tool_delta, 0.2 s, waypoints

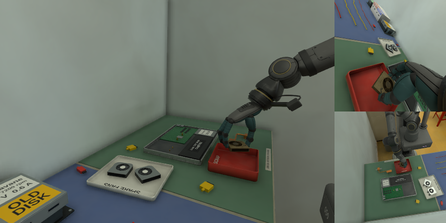R 192 221 516, 0 100 0, -100 0 0, 44, tips 12 11 104, 18 67 105, 3 67 105. Base. Camera 284, 1 26 97, 100 -2 0

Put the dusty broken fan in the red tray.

R500500504500501500485t503525494i499483497m500490498 B500500500
